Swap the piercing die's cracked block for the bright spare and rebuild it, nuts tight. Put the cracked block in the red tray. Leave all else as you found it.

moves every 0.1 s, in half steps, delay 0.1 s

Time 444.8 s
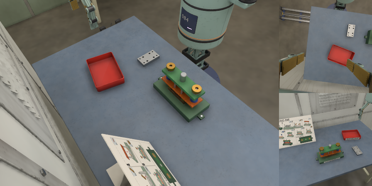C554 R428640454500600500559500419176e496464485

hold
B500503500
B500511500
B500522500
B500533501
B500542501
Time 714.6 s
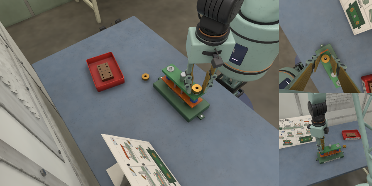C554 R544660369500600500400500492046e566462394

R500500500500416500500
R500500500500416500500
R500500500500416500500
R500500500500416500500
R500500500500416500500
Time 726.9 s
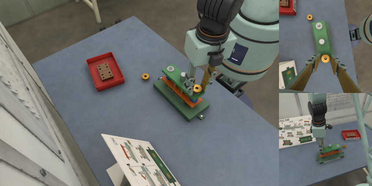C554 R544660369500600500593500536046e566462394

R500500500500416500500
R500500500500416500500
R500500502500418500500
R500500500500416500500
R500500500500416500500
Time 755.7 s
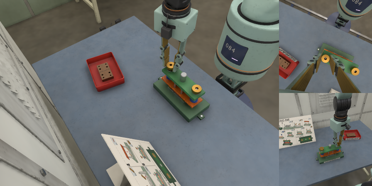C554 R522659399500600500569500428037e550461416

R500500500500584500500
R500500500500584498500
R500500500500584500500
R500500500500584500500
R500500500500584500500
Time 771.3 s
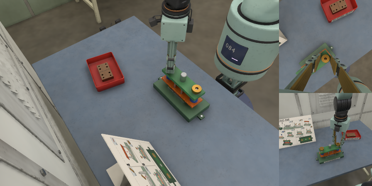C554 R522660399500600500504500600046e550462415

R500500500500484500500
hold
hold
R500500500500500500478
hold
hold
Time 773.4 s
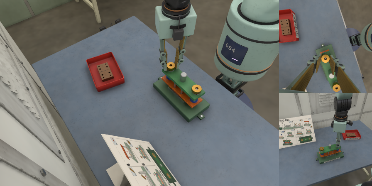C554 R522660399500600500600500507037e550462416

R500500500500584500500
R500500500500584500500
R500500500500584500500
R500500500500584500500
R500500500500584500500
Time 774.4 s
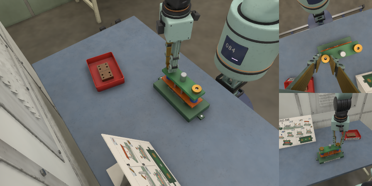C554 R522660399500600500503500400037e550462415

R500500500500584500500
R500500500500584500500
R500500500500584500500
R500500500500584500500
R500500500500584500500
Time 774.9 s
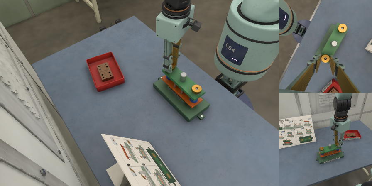C554 R522660399500600500439500421037e550462415

R500500500500584500500
R500500500500584500500
R500500500500584500500
R500500500500586500500
R500500500500586500500
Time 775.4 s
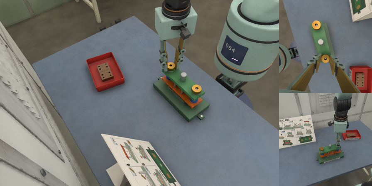C554 R522660399500600500401500484037e550462415

R500500500500584500500
R500500500500584500500
R500500500500572500500
R500500500500542500500
hold
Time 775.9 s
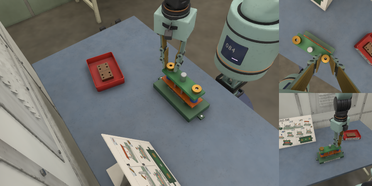C554 R522660399500600500414500551037e549462415

hold
R500500500500500500500
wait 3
R500500500500498500510
R500500500500500500509
R500500500500500500500
hold
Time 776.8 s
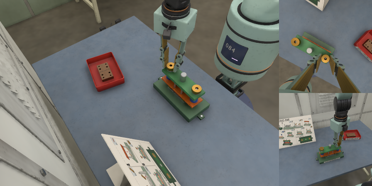C554 R522660399500600500416500554045e549462415

hold
R500500500500488500500
R500500500500472500500
R500500500500452500500
R500500500500432500500
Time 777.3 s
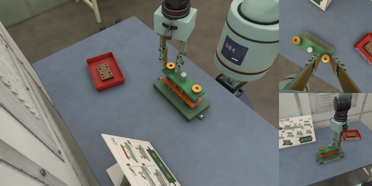C554 R522660399500600500409500542046e549462415

R500500500500420500500
R500500500500416500500
R500500500500416500500
R500500500500416500500
R500500500500416500500
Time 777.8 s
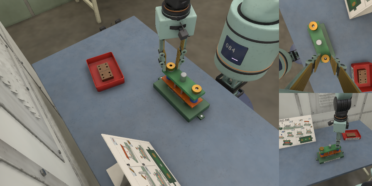C554 R522660399500600500404500471046e550462415

R500500500500416500500
R500500500500416500500
R500500500500416500500
R500500500500416500500
R500500500500416500500
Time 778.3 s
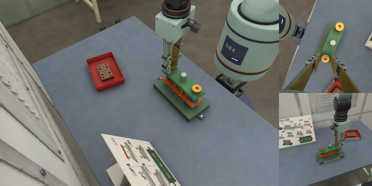C554 R522660399500600500444500417046e550462415

R500500500500416500500
R500500500500416500500
R500500500500416500500
R500500502500416500500
R500500502500416500500
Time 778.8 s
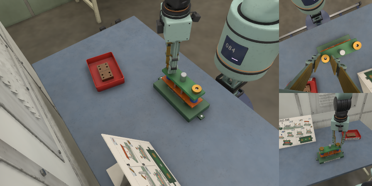C554 R522660399500600500525500403046e550462415

R500500500500416500500
R500500498500416500500
R500500500500416500500
R500500500500418500500
R500500500500418500500
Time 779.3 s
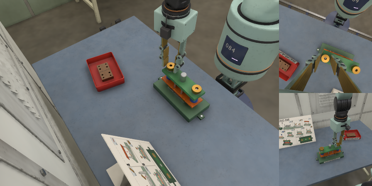C554 R522660399500600500581500441046e550462415

R500500500500416500500
R500500500500416500500
R500500500500416500500
R500500500500416502500
R500500500500416502500
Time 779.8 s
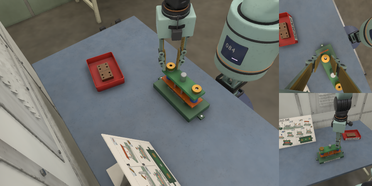C554 R522660399500600500598500521046e550462415

R500500500500416500500
R500502500500416500500
R500502500500416500500
R500500500500418500500
R500498500500418500500
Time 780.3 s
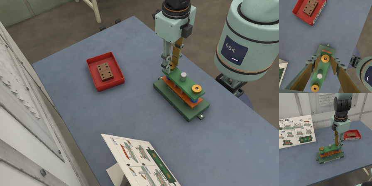C554 R522660399500600500556500583046e549462415

R500500500500416500500
R500500500500418500500
R498500500500444500500
R500500502500476500500
hold
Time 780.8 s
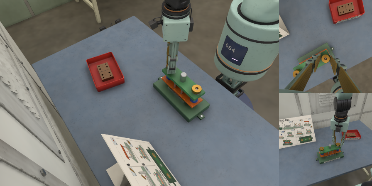C554 R522660399500600500498500600046e549462415

hold
R500500500500502500478
hold
R500500498500500500500
R500500500
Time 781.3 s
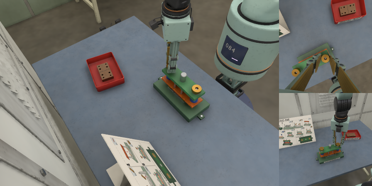C554 R522660399500600500497500600037e549462415

hold
R500500500500514500500
R500500500500530500500
R500500500500554500500
R500500500500572500500
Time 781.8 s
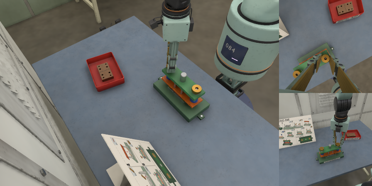C554 R522660399500600500511500599036e549462415

R500500500500582500500
R500500500500584500500
R500500500500584500500
R500500500500586500500
R500500500500586500500
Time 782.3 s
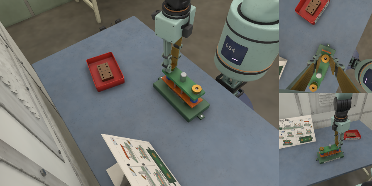C554 R522660399500600500569500572036e549462415

R500500500500584500500
R500500500500584500500
R500500500500584500500
R500500500500586500500
R500500500500586500500
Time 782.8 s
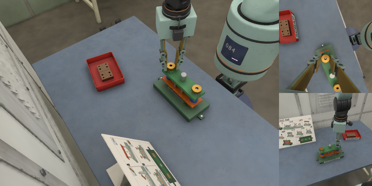C554 R522660399500600500600500504036e549462415

R500500500500584500500
R500500500500584500500
R500500500500584500500
R500500500500586500500
R500500500500586500500
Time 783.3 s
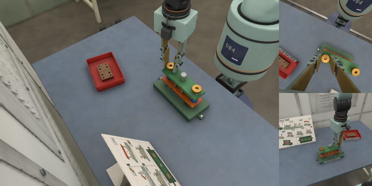C554 R522660399500600500570500429036e549462415

R500500500500586500500
R500500500500584500500
R500500500500584500500
R500500500498586500500
R500500500498586500500
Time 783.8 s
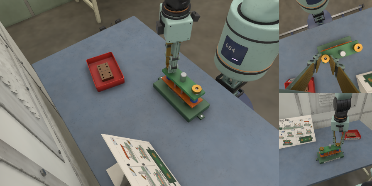C554 R522660399500600500501500400036e549462415

R500500500500586500500
R500500500500586500500
R500500500500586500500
R500500500500586500500
R500500500500588500500
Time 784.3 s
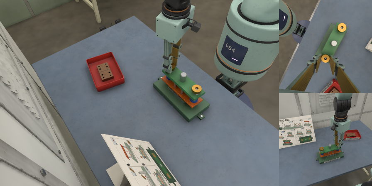C554 R522661399500600500438500422037e549462415

R500500500500586500500
R500500500498588502500
R502502498496586504500
R500502496498586498500
R500502500500586496500
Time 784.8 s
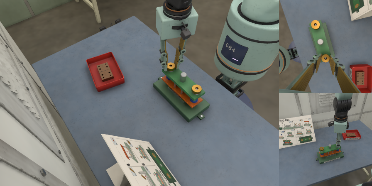C554 R522660399500600500400500495037e549462415

R500502500498586504500
R502500500497580508500
R500500500500552500500
hold
hold
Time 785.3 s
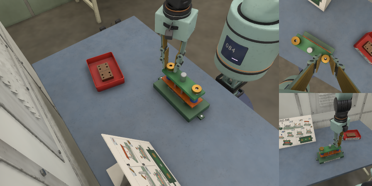C554 R522661399501600500415500552037e549462415

R500500500498502502500
hold
R500500500502502500515
hold
hold
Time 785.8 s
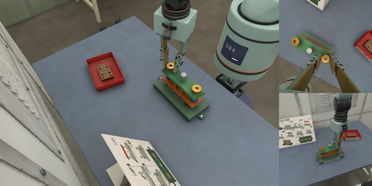C554 R522661399500600500415500553037e549462415

R500500500500500500500
R500498500
R500488500
R500474500500500500528
R502450502
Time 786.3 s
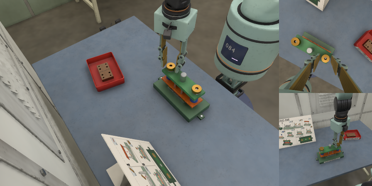C554 R522659399500600500415500553055e552461417

R502428502
R511412505
R519410510
R524422514
R526440515
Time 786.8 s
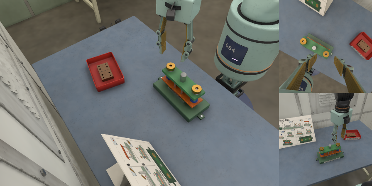C554 R525639401499600499415499553080e573448429

R521462512
R515478508
hold
R500498502
R500500500
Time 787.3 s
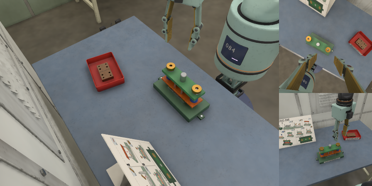C554 R528632403499600499415500553080e580445433

hold
hold
hold
hold
hold
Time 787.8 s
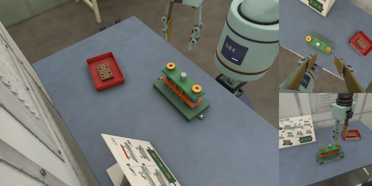C554 R528632403500600500415500553080e580445433

hold
hold
hold
hold
hold
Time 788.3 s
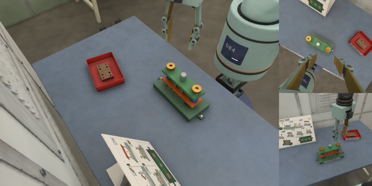C554 R528632403500600500415500553080e580445433

done
